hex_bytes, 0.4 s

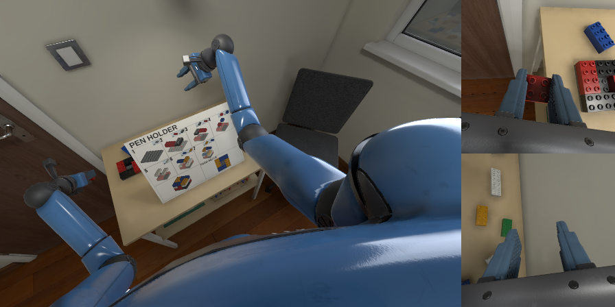R -189 439 637, -73 67 15, -46 -64 61, 48. L -598 658 320, -22 73 64, 95 0 32, 30. Base. Camera 748, 0 84 54, 100 0 0

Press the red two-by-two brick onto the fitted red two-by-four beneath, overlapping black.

7FD7FF7FE8008008007E0800800800800800800FEB90D213936
